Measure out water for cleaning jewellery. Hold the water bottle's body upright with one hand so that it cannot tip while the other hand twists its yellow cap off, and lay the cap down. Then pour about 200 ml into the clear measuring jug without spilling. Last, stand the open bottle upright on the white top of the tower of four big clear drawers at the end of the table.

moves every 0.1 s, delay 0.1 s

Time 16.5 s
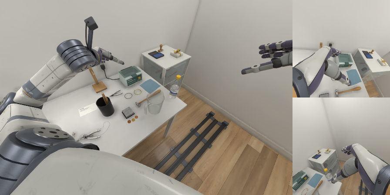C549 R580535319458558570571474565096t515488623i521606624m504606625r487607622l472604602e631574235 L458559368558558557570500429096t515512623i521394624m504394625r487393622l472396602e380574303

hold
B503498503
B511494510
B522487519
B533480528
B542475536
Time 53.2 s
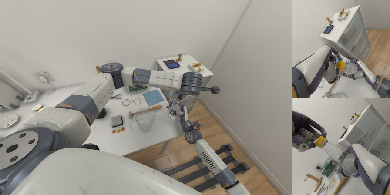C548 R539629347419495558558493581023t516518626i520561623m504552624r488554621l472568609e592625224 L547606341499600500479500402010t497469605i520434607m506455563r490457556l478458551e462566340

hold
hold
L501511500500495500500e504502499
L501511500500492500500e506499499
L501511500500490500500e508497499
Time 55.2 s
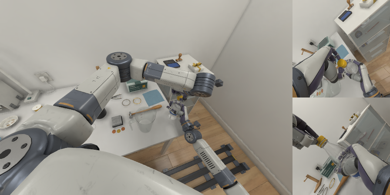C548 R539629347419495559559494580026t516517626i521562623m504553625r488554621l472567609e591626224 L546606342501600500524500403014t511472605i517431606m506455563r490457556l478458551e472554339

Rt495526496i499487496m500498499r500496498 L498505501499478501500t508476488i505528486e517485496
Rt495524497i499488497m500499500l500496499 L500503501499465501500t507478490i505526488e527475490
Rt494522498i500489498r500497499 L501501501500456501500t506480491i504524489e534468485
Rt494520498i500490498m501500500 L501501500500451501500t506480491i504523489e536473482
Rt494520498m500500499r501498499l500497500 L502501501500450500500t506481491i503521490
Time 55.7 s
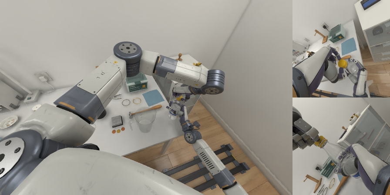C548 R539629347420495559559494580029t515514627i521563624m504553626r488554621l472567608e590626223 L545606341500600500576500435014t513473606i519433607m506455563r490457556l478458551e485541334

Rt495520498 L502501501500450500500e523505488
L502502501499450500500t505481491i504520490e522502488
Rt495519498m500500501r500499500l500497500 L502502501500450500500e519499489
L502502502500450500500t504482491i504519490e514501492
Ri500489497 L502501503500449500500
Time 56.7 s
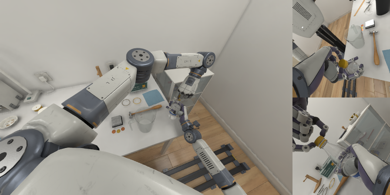C548 R538628347420496559559494580029t515514626i520563624m504553625r488555621l472568609e589627223 L546605341500600500555500583014t512473607i523433608m506455563r490457556l478458551e492548330

L499501503500449500500
L499501503500449499500
L499501503500450499500t508482492i498519490e447493516
Rt497519499r500499500l500497500 L499501502499450499500
L498501502499449500500
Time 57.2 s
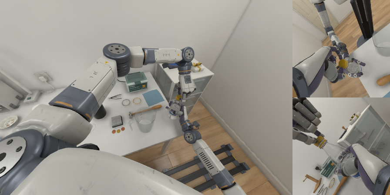C548 R538628347420496559560493580031t515513626i521563624m504553625r488555621l472568609e588627222 L547605342500600501462499592013t512473607i526434608m506455563r490457556l478458551e466545340

L498501501499449500500t508482491
L498501501499449499500i494519489
L498501500500450499500t509482491
L498501500500454499500
L499501499499458499500
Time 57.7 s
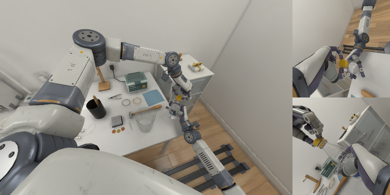C548 R538628347420496560560493580031t515513626i521563624m504553625r488555621l473568609e588627222 L546605343499600501407499537013t513473607i527434608m506455563r490457556l478458551e449537341

Rt498519499l499497500 L500502496499464499500e516435479
L500502496499471500500t509482490e539423466
Ri500491498m501493496r500499500l498497500 L499501498500477500500e547432461
L499500501500487500500
Rt499520499m500496497 L499497501e513483487
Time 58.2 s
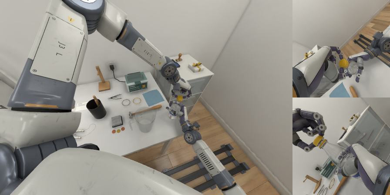C548 R538628347420495560560493580030t515512626i521562624m504551624r488556621l472568609e588627222 L545605342500600500401500485014t514473607i527434608m506455563r490457556l478458551e458506329

L499494500500501500500t509481490i495520488e501493495
Rt499520499m500499500r500498499l499496500 L500489499501504500500e493498500
L501485498500507500500e484505506
L501484500500508500500t501483492i503514493
L500491501t498488495i502510496m500499499r500499499
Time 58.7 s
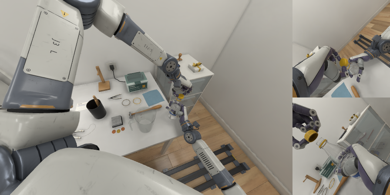C548 R538629347420496560560493580030t516513626i521563624m504551624r488555621l472568609e588627223 L545600342500600500401500490014t524474607i517435608m506455563r490457556l478458551e458503327

L500497501500502500500t496492497i501507497
Lt496492497
Li501508497
Rt499520499i499490497l500496500 Lr499500500
hold
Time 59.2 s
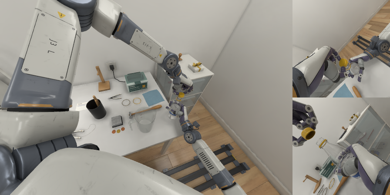C548 R538629347420496560560493580030t516513626i521563624m504551624r488555621l472568609e589627223 L546598342500600500400500493014t520473607i517434608m506454562r490457555l478458551e455504328

L498500501t498492497i501509496
L492498504
L484495507
L473493512500499500500
L463493516500498500500
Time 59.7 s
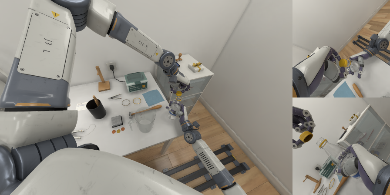C548 R538629347420496560560493580029t516513626i521562623m504551624r488555621l472568609e589627223 L539596345500600500400500493015t518474607i517434608m506454562r489457555l478458551e448504328

L455496519500496500500t499492496i502509496
L451499520499494500500
Rm500499500 L450500520499494500500e453507495
L449500522500493500500t499492497e452509493
L449501522500493501500e452513491
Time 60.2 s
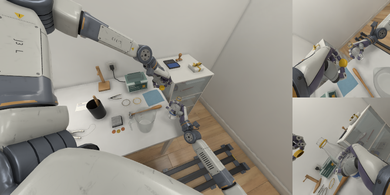C549 R538629347420496560560493580029t516513626i520562623m504552624r488555621l472568609e589627223 L514595355501600500401501483014t517473607i518434608m506454562r489457555l478458551e424506326

L450502521500492501500e452519490
L450509520500492501500t499492496e453526491
L454518519500493500500t500491496i502510496e460529493
L464532516500495500500e473529498
L476543511500496501500t500493496i501510496e487527504
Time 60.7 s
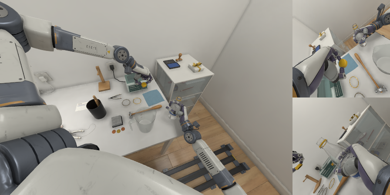C548 R539629347420496560560493580030t516513626i520562623m504552624r488555621l472568609e589627223 L491602365501600500404501471014t515473607i518434608m506454562r489457555l478458551e403520322

L489551506500497501500e499524510
L496554503500498500500e508523514
L499555501500499500500t500492496i502511495e513523516
Rm500499500l501496499 L500555500t500490495i502512494e515524516
L501554500t501488494i503514493e515526515
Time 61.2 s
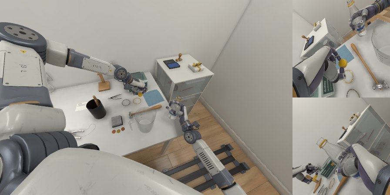C548 R538629347420496560560493580030t516513626i520562623m504552624r488555621l472568609e589627223 L487627366500600499405500468014t515473607i517434608m506454562r489457555l478458551e405530327

L500552500t501486493i503516492
L500544500t501484492i503517491
L500536501t501482492i503519490
L500525501
L500517500t501487494i503515493
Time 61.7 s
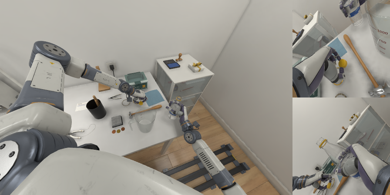C549 R538629347420496560560493580030t516513626i521562623m504552625r488555621l472567609e589627222 L487650366500600499405500468014t513473607i517434608m506454562r489457555l478458551e411544334

L500512500t501492496i502510496
L500511501t501493496
L500510501
L500508501t500495497i501507497
L500505500t500498499i500502499
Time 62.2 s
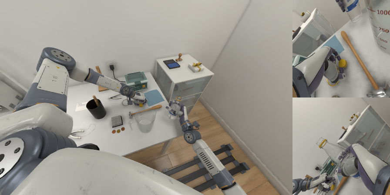C548 R538629347420496560560493580030t516513626i521562623m504552625r488555621l472567609e589627223 L487656366500600500405500468014t513473607i518434608m506454562r489457555l478458551e413549335

Lt500501500i500499500
Lt500504500i500497500
Lt499506500i499495500m500500501
Lt499510501i499490500m500501505r500501502l500501501
Lt502506500i499493500m500502507r500502506l501502505
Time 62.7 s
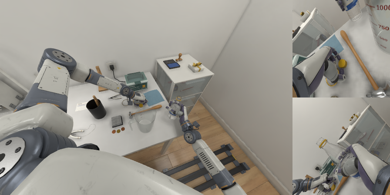C548 R538629347420496560560493580030t516513626i521562623m504552625r488555621l472567609e589627223 L487657366500600500405500468024t512480607i517427608m506455564r489457556l478458551e413550335

Lm500502507r501503506l501502504
Lt503499499m500501506r500501506l501501506
Lm500500505r500500504
Lr500499503l500501504
Lr500500502l500500502
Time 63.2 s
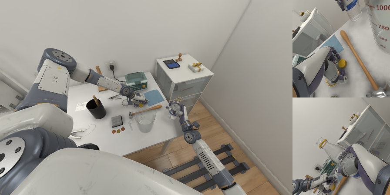C548 R538629347420496560560493580030t516513626i521562623m504552625r488555621l472567609e589627223 L487657366500600500405500468027t516482607i516423608m506457574r490459565l478461559e413550335

hold
Lr500501501
L500496500l501500500
L500489500
R500497500 L500480501
R500488500 L500471501
R499474501r501499500l500498500 L500461500
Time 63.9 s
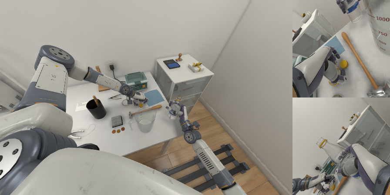C549 R538629347420496560560494580030t516513626i520562623m504552625r488555621l472567609e587627221 L487651366500600500405500468027t516482607i516423608m506456574r490460566l479461560e412544334

R500459501 L500452499e489469490
R500453500502499497500 L500447499e486470487
R501452500505498493500 L500446499e481476484
R500460503508497488500 L500446499e476486482
R499474505511496484500 L499447499e472498481
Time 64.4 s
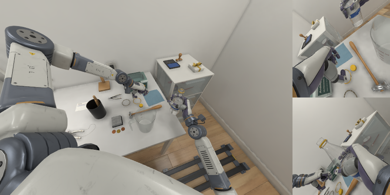C549 R538608347418498558557487581030t516513626i520562623m504552625r488555621l472567609e579631222 L487625366500600500405500468027t516482607i516423608m506456574r490460566l479461560e403530327

R496486504512496481500 L496448497501500500500e470506480
R495493503513497480500 L492448493503500500500e468512478
R492496502513496480500 L487449489507500499500e468514475
R490498501512496479500 L482450486509500499500e466516471
R488499500511497480500 L479455484511500499500e469512469
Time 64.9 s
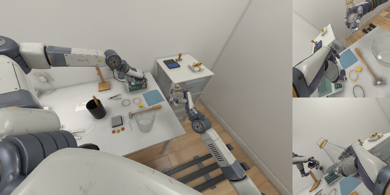C549 R535603349416512554544455578030t516513626i520562623m504552625r488555621l472567609e596621230 L484601363501600505405502467027t516482607i516423608m506456574r490460566l479461560e390534317

R486500499511497480500 L477459482512501499500e471507466
R484501498511497480500 L476461479512501499500e473512465
R482503497511498479500 L474462477513500499500e474529465
R479505496511498479500t500519499m500499500l502498500 L472462476513500499500
R475508495511498479500 L469462477511500499500
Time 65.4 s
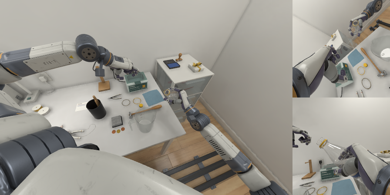C549 R527605348423533555516427566030t516513626i520562623m504552625r488555621l472567609e603614237 L471577353503595530406513469027t516482607i516423608m506456574r490460566l479461560e372548296

R475512495511498480500 L471464478509500500500
R476519494510498481500 L475467481506500500500
R482521495507499485500 L480473484504500500500
R489521497504500491500 L486481489
R495515498 L491488493
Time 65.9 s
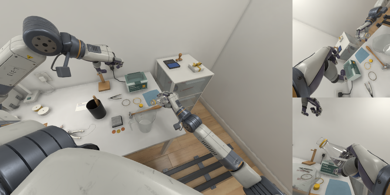C549 R516614346433545559490416553030t517513626i520562623m504553625r488555621l472568609e599617239 L458560344504590542406518471027t516482607i516423608m506456574r490460566l479461560e369560287

R499507499
R500502500500500499500
hold
R500499499 L500500500
hold
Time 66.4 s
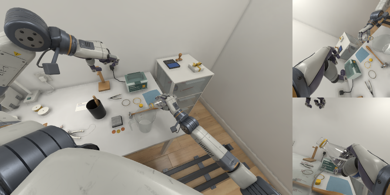C549 R516617346434546560489416552030t517513626i520562623m504553625r488555621l472568609e598617239 L456558343504591542406517471027t516482607i516423608m506456574r490460566l479461560e369560287

hold
R501499500501500498500
R501499500502500497500
R501499500502499496500
R501500500502499496500
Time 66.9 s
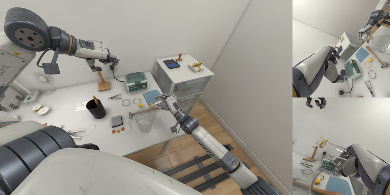C549 R516617346435546560487415551030t517513626i520562623m504553625r488555621l472568609e599617239 L456558343504591542406517471027t516482607i516423608m506456574r490460566l479461560e369560287

R502500500503500496500
R501500500503500495500t501534490i499476495m501485494r500497499l500499500
R501499500503500495500t501535489i499470493
R500498500503499496500
R500499499502499496500
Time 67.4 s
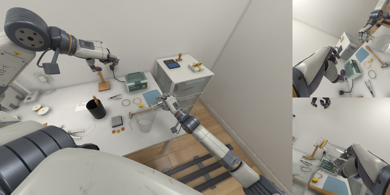C549 R517617346438548562480414547023t517514623i520559626m505545623r488553620l472567609e601615240 L456558343504591542406517471027t516482607i516423608m506456574r490460566l479461560e369560287

R501498500502500496500t502533493i499471489m500494497r500499500l500499500
R501498500502500497500
R500499500502500497500
hold
R500499500r500499499l500499500
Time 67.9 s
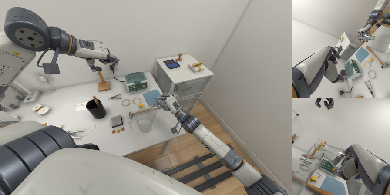C549 R517617346440549564476413544024t515513623i521561628m504543623r488552620l472566609e601614240 L456558343504591542406517471027t516482607i516423608m506456574r490460566l479461560e369560287

R501499500501500498500
hold
R500499499501500498500
R500499499
R500499500501500498500
